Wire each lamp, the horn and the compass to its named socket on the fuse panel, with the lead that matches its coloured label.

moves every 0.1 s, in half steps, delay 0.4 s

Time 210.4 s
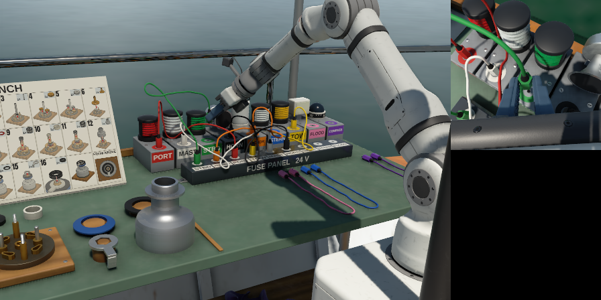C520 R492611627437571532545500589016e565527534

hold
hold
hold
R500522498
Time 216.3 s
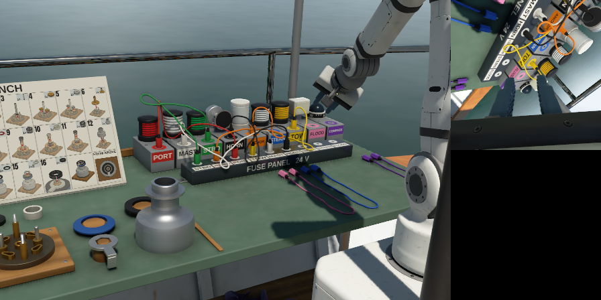C520 R569593595481565574414453519028e595493484

R514578521508446463500
R506594530504452470500
R495600540498468483500
R489594543491484492500
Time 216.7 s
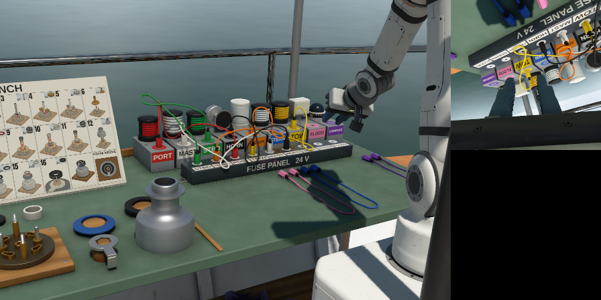C520 R575603596475564573403485480028e596495492

R487570534492494498500
R489542522
R494518511498500500500
hold
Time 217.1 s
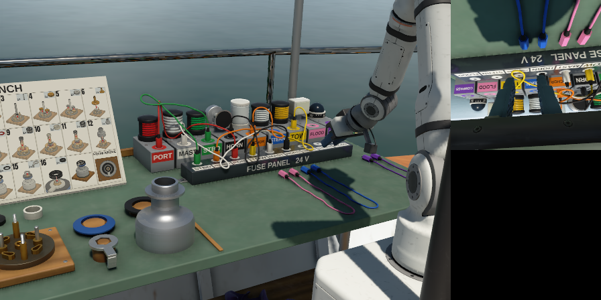C520 R576623603466568565412502452028e597503513

hold
hold
hold
R494512509500502500497
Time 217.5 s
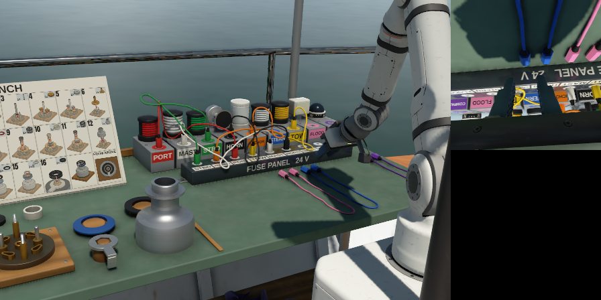C520 R574631607466571562413501451028e596510524

R490528518
R487536524
R487536522
R490534516
R494534509
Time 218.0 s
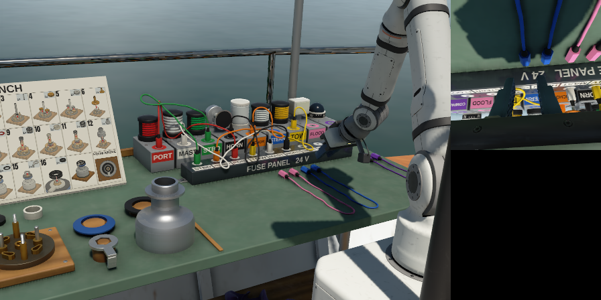C520 R573631608466571562413501451028e595510525

R497526503
R498514500
R500506500
hold
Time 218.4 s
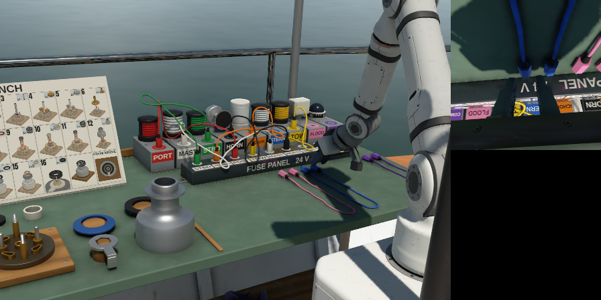C520 R571639612466571562413501452025e594516532

hold
R500498500500500500475
hold
hold
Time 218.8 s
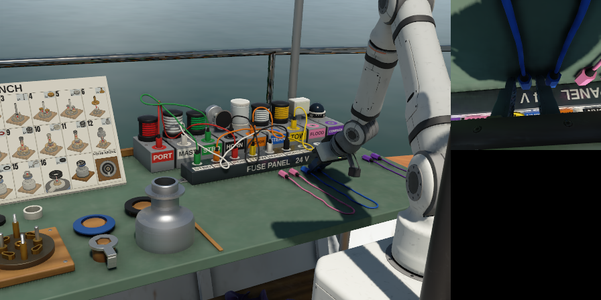C520 R570643613466571562413501451025e593519535

hold
hold
hold
R502484498504500501500
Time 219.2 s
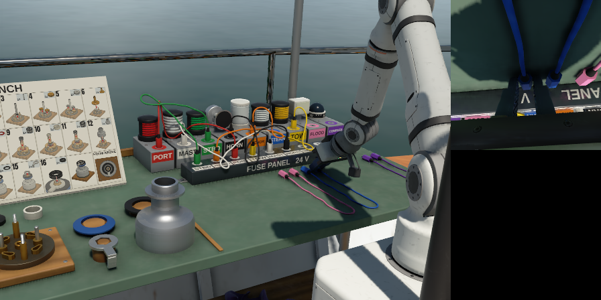C520 R570643613466571562413501452017e593519535

R504464501506498499500
R512444503512486484500
R520434504517472467500
R519442506518462455500
R517456506517456448500
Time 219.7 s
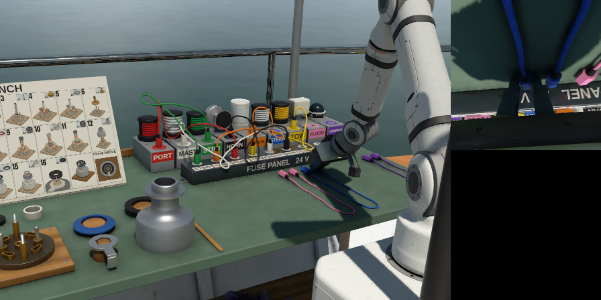C520 R570642613466570563413501452016e593518534

R515468507516452444500
R517470508515450442500
R516472510515452442500
R516472512514452444500
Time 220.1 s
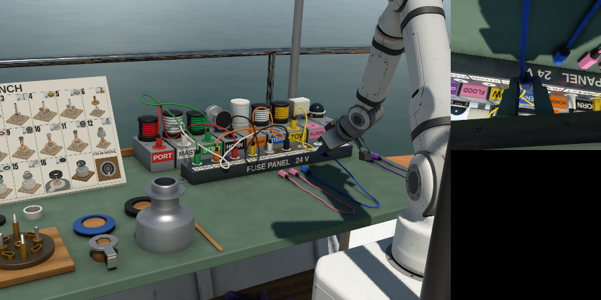C520 R574630613469570564425523438016e595511526

R515476514512452443500
R515478516511452441500
R515480517511454441500
R514482519509454441500
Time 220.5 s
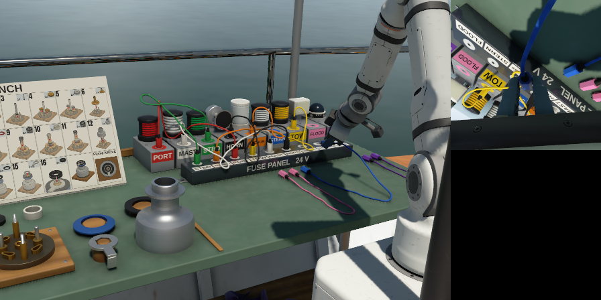C520 R577623615477575562466554423016e595508521

R511482523509452441500
R509486526507450438500
R508488530506450436500
R505490532504452435500
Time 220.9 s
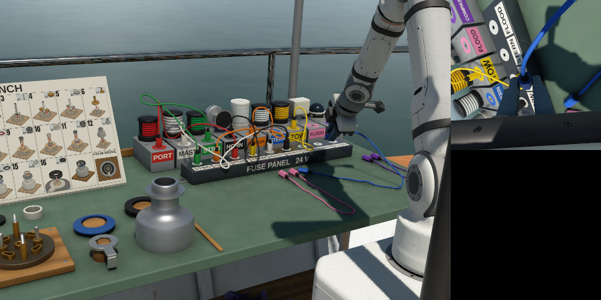C520 R580619618488578562519563425016e593506519

R500492537504452435500
R497498544503454437500
R486506566504460446500
R474514582505470460500
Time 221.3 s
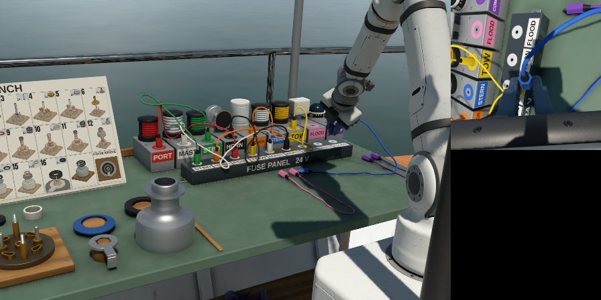C520 R583616623501577564569545444016e591507520

R472516574507482479500
R477512550506492493500
R489504522
R496500507
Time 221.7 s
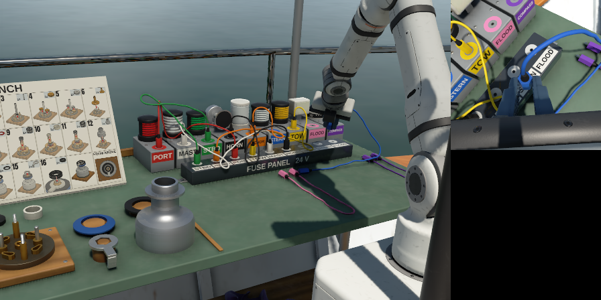C520 R582616633514573567595508471016e587512526

hold
hold
hold
hold
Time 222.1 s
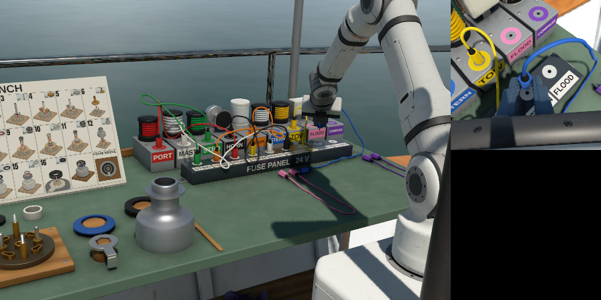C520 R577619645515570570598499480016e584519534

hold
R500504500
R498522498
R498542498
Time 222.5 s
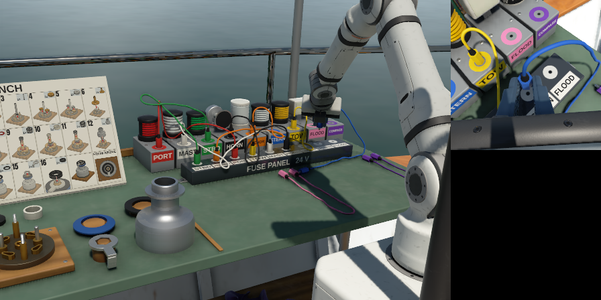C520 R577618645515569570598500480016e584519534

R500546500
R500536500
R500524498
R500518498
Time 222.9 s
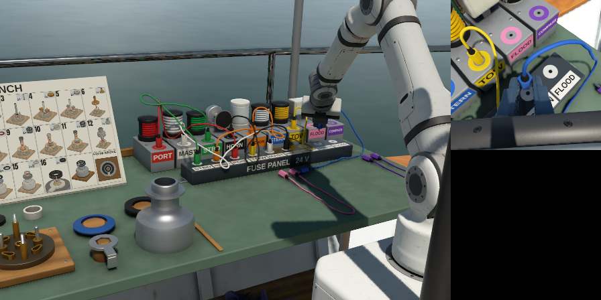C520 R577620645515570570598500480016e583520534

R500516500
R500516500
R500518500
R500524500
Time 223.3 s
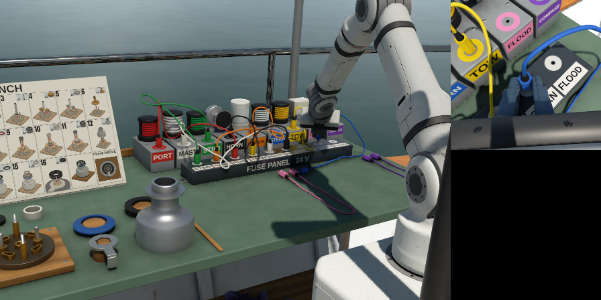C520 R577628645515570570598500480016e582524538

R500530500498500502500
R502534502
R502532502
hold
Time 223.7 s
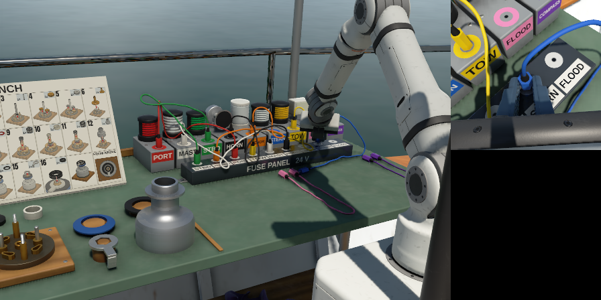C520 R577631645515569571598500479016e582525539

hold
hold
R500524500
R500512500
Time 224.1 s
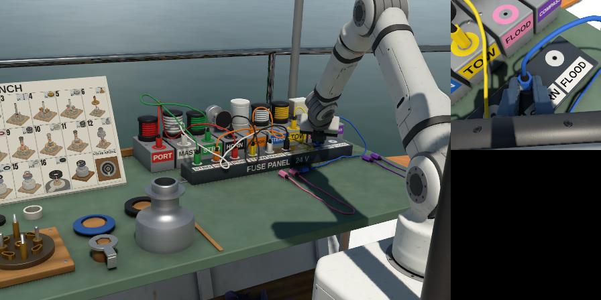C520 R577632645515568572598500479016e582526540

R500500500496500501500
R500496498
hold
hold
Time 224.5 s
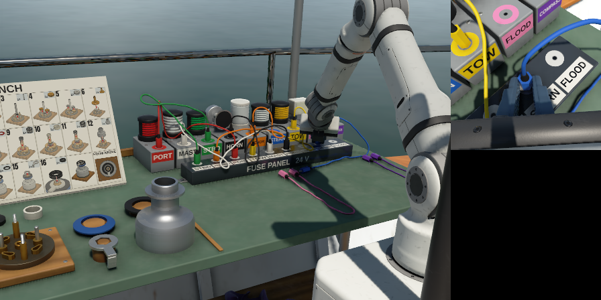C520 R577632645515568572598500479016e582526540

R500496498500500500512
hold
hold
hold
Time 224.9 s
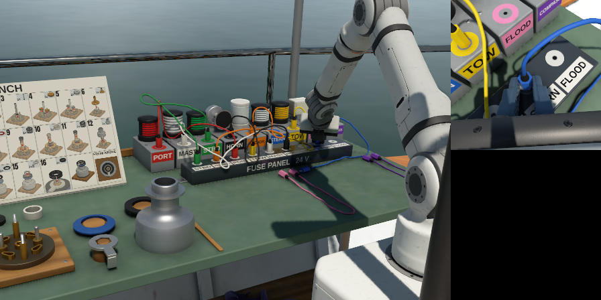C520 R577632645515569571598500479016e582526540

hold
hold
hold
R501488486
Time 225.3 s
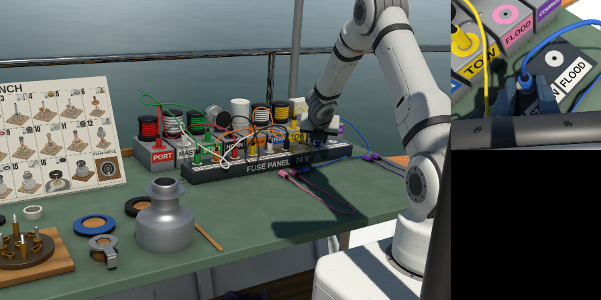C520 R577631645515569571598500479028e582526540

R505474468498498502500
R506450442497498505500
R508438424497500514500
R507442432494502529500
R504456452490502545500
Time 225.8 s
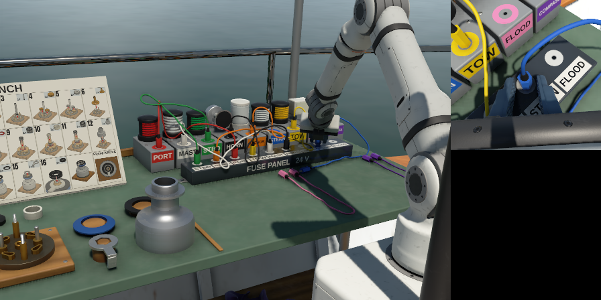C520 R577631644515569570598500479028e582525539

R499466465486504554500
R499472467477506560500
R497474467468508565500
R499482469456508562500
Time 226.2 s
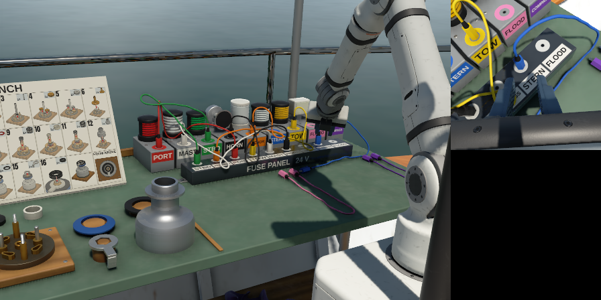C520 R578620630507572569597510480028e587512526

R493484476449506556500
R490492481442504549500
R489500483436504539500
R486510487429502528500
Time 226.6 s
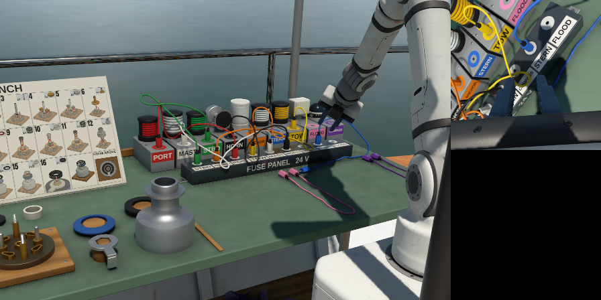C520 R578613623477578558584546472028e595507520

R485516486425500517500
R483528486423498504500
R479538483426496494500
R470558479435492488500
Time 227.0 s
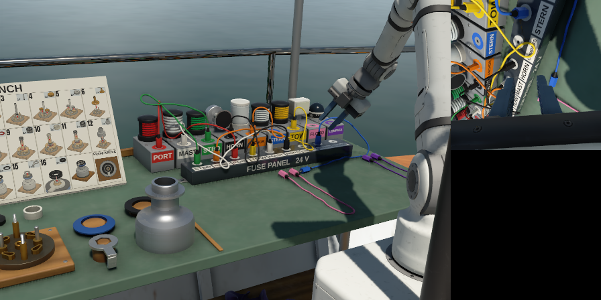C520 R576611619449582528563557447028e602512526

R467572474450492487500
R472564478469494493500
R483544484484496499500
R491520492
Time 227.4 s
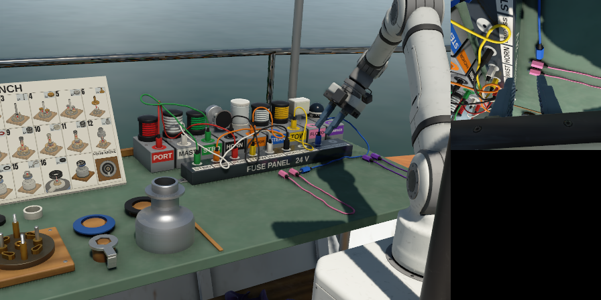C520 R573616616445582482561525424028e601528544

R497506497
hold
hold
hold
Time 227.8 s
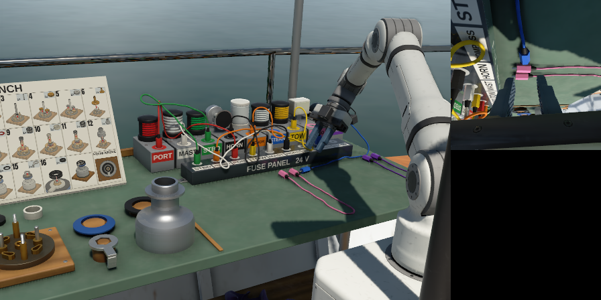C520 R567629612451577459565501424028e597543554

R498502500
R493514494
R486528489
R483536486500502498500
R483538484
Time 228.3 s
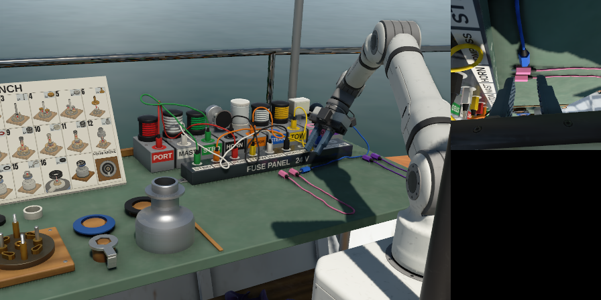C520 R567630612451576459565501424028e597543554

R486538487
R491536492
R497528497
R498516500
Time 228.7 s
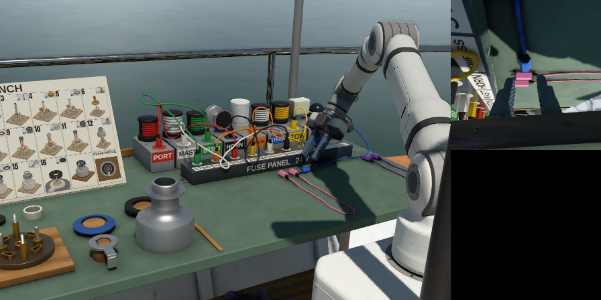C520 R564635610451577459565501424028e595544554

R500506500
hold
R502500500500500500472
hold
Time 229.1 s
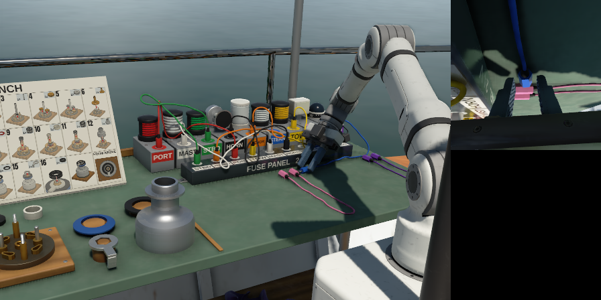C520 R562642608451577459565500424028e594546555

hold
hold
hold
hold
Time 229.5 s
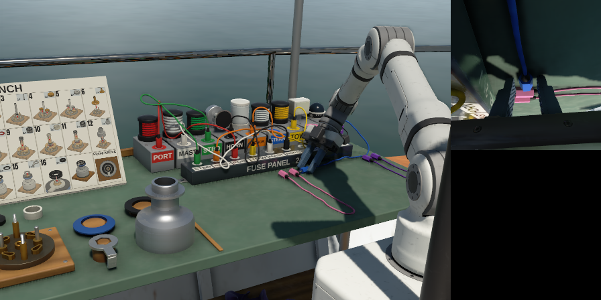C520 R562643609451577459565501424028e594547556

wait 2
R501482496502500500500
R504460491504502501500
R507422485508502502500
R512394484510502500500
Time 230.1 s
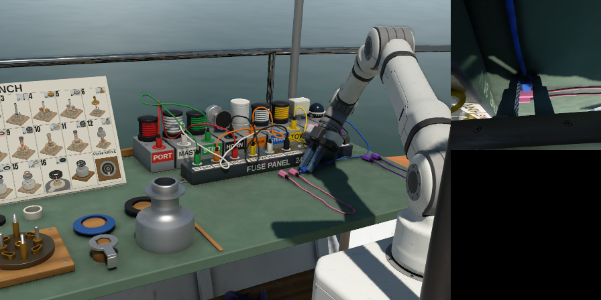C520 R562643609451577459565501424016e594547556

R511374486518502502500
R509370488527502508500
R505374495546502516500
R503384503561502519500
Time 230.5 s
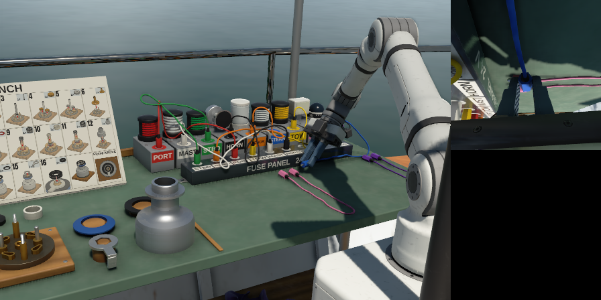C520 R563635607450578462564503423016e595539552

R500400510572502518500
R496418518578502511500
R492434527580502501500
R489444532580502491500
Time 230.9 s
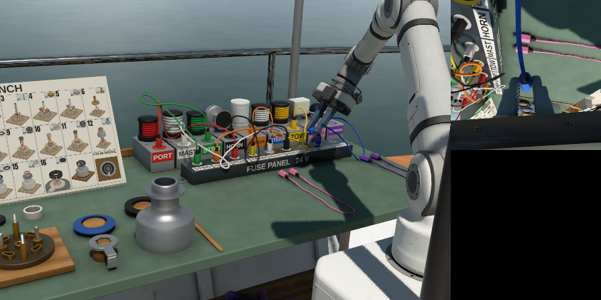C520 R564609605445581480562523425016e598519535

R486456538576500480500
R482470543570502470500
R481484551560502460500
R478496557551504452500
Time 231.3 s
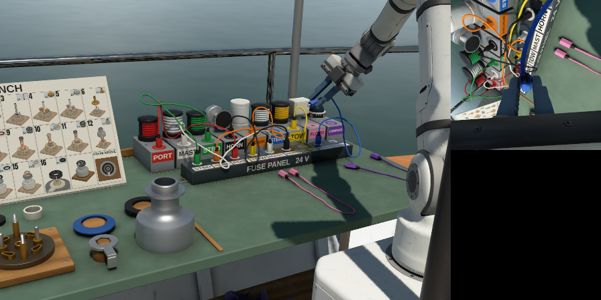C520 R564591608440576524558563449016e599503513

R475506558540504447500
R473516560532504446500
R473522560524504448500
R476528554513504452500
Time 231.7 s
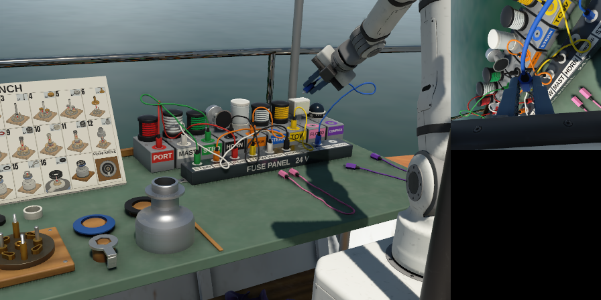C520 R561584617455566560572567482016e595498503

R475534552506506454500
R468554565500506451500
R458574581498504453500
R458582583496502471500
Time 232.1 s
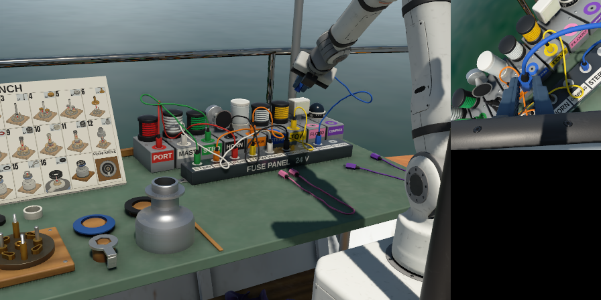C520 R556587629481561577592538492016e587502509

R462578574499502487500
R472560555501500496500
R482540535
R492516517
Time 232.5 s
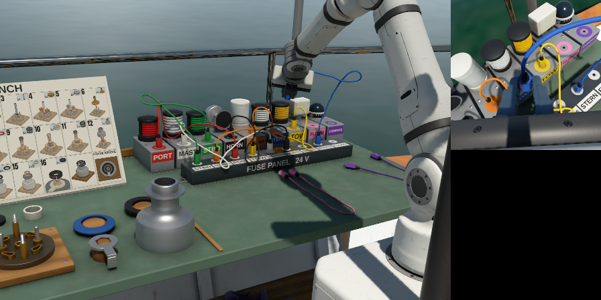C520 R549598642505563577599506489016e576513524

hold
hold
R500500500
hold
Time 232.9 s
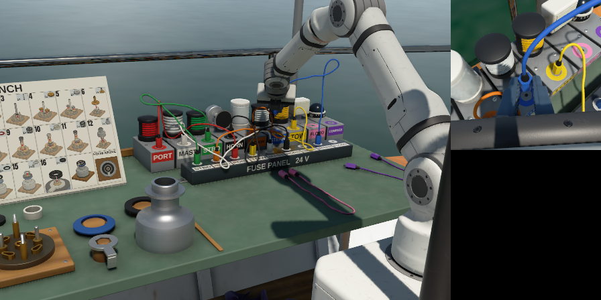C520 R543611654510564576599499488016e568527536

hold
hold
R500520500
R500542500
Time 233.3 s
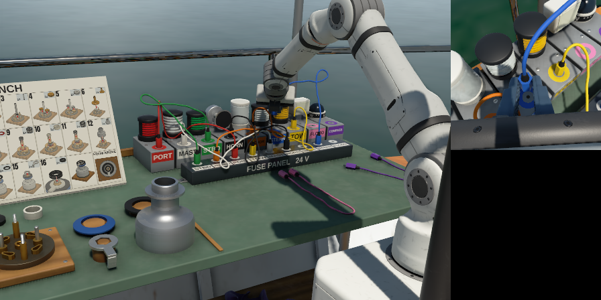C520 R543611655510563577599499488016e568528537

R500548500
R500538500
R500524498
R500520498
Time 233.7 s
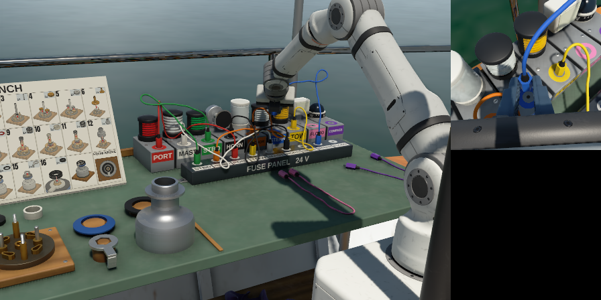C520 R543613655509563577599500488016e568528537

R500516500
R500514500
R500518500
R500526502
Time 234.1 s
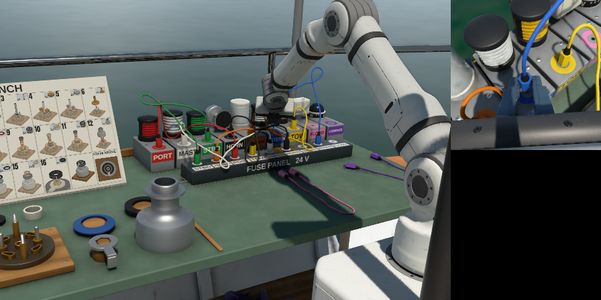C520 R543621655509563577599500488016e567532540

R500534502498500502500
R500540502
hold
R500530502
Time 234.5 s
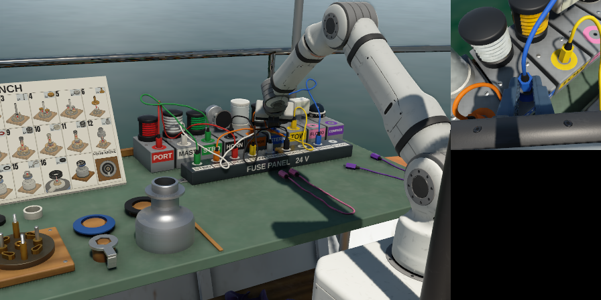C520 R543624655510563577599500488016e566533541

hold
hold
hold
R500514500
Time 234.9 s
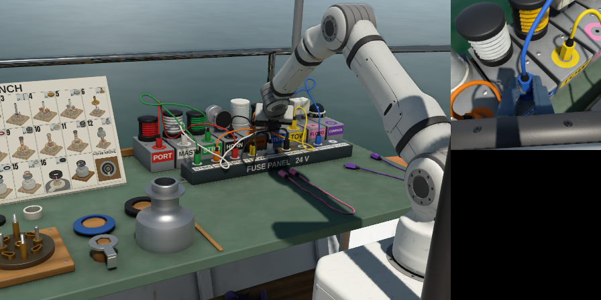C520 R543625655510562578599500488016e566535542

R500500500496498499500
R500496500
hold
hold
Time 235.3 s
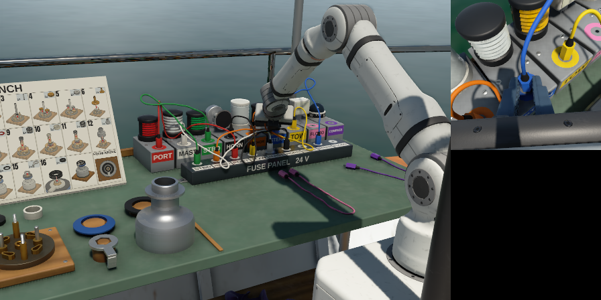C520 R543625655510562578599500488016e566535542

hold
R500496500500500500512
hold
hold
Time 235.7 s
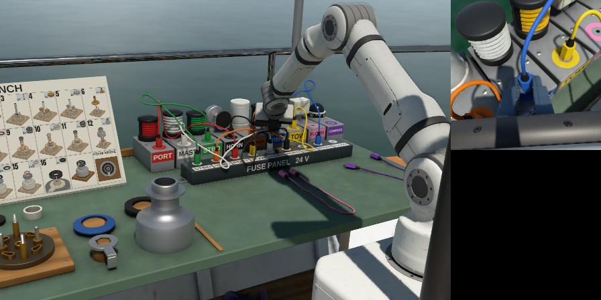C520 R543625655509563577599499488016e566534541

hold
hold
hold
R501488484
R501474465500498500500
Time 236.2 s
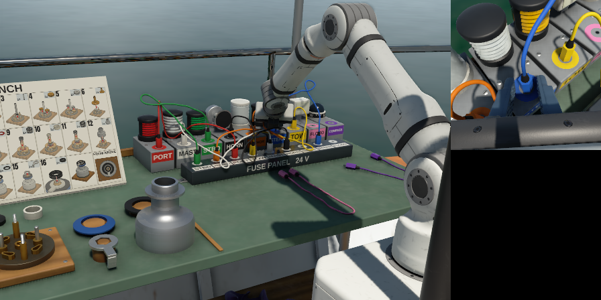C520 R543625655509563577599499488028e566534541

R503452437498496500500
R508438416496496499500
R513428401496496499500
R518428396496496501500
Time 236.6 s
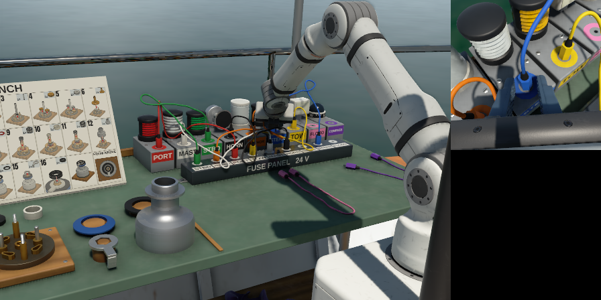C520 R543624653509563577599499489028e566533540

R531432394495500513500
R543436397494508527500
R555448407492516545500
R560462421489524561500
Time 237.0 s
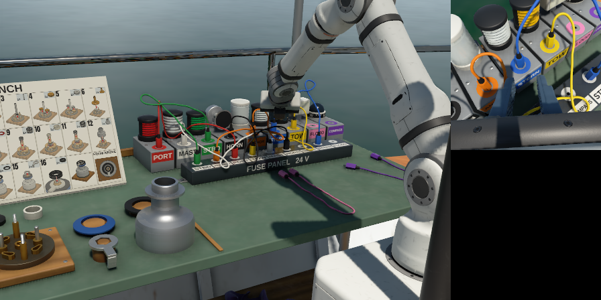C520 R545611636507565576600499492028e570518528

R566480439483532570500
R569494456479536569500
R570508470475538566500
R572516481472540565500
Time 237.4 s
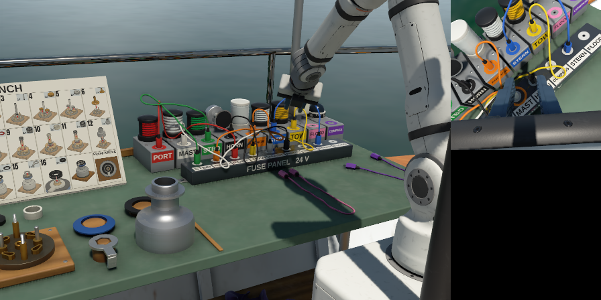C520 R553599615496568574596522485028e581502508

R572524491468542565500
R572532497464542562500
R570538507461542559500
R569540513457540556500
